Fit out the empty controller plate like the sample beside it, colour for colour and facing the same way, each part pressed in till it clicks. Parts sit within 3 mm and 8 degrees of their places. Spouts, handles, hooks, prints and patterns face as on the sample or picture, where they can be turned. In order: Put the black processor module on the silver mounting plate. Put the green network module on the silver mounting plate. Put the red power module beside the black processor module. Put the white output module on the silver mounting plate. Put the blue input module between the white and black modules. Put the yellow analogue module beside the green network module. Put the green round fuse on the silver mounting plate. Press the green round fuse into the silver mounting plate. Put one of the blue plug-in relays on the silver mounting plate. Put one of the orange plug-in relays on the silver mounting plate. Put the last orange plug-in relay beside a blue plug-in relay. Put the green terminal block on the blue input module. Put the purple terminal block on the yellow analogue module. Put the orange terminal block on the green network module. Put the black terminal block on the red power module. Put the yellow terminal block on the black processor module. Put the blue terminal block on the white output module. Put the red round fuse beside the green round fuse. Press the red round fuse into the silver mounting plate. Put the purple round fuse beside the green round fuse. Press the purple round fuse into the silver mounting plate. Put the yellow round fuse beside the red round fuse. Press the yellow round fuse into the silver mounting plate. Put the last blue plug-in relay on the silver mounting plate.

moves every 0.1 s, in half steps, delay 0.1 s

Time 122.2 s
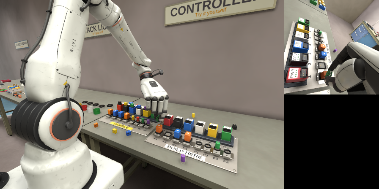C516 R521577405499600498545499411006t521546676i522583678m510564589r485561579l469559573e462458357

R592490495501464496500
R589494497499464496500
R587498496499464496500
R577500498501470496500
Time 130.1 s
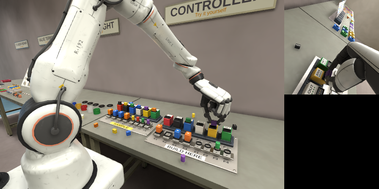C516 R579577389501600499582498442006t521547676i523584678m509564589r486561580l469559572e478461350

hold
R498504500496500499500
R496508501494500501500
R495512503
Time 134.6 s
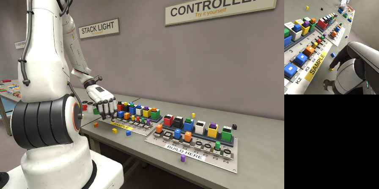C516 R448586427502600499586498450025t521534676i522599678m509562605r486557594l470555584e435459361

R423518523
R447520514501498502500
R470516507
R487510503
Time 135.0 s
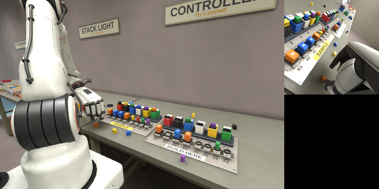C516 R431590432502600500587498451025t521534676i522599678m509562605r486557594l470555584e427464369

hold
hold
hold
hold
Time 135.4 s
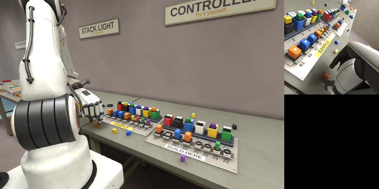C516 R430591433501600500587499451025t521534676i522599678m509562605r486557594l470555584e427464369

hold
hold
R502500499
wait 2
R500498498
R500500498t500501501i499497500
R500506498t500503501i499495500
R500514498t500504500i500494500
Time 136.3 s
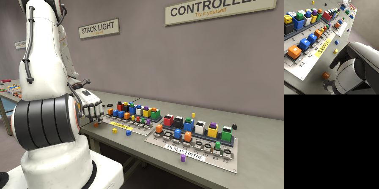C516 R430592433501600500587499451023t521535677i521597678m509562605r486557594l470555584e427464369

R502516500t500506500i500494500
R502516500t500505500i500494500
R500514498t500504500i500494500
R500512498t500505500i501494500
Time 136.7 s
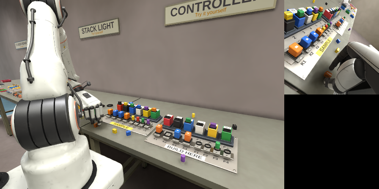C516 R430596433501600500587499451013t521541677i522590678m509562605r486557594l470555584e426465371

R500506498t500505500i501494500
R500502498t500505500i501494500
Rt500505500i500494500
Rt500505500i501494500
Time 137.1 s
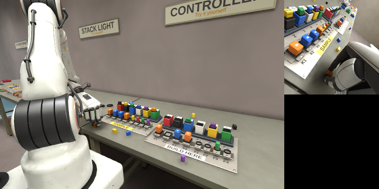C516 R430597433501600500587499451003t522547677i523582679m509562606r486557594l470555584e426466372

R502498499t500505500i501493500
Rt500504498i501495498m500500499
Rt500510496i501489495m500500496r500501497l500501497
Rt501517494i502485493m500499495r500500496l501500496
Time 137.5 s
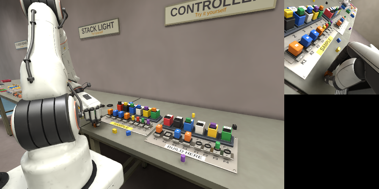C516 R430597433501600500587500451001t521548677i523580679m509562605r486557593l470556584e426466371

Rt502517495i503484494m500500495r500500496l501501496
R502496499m500500495r500500496l501501496
R512478495500496502500m500500496r500500496
R525458492500494502500m500500496r500501496l500501497
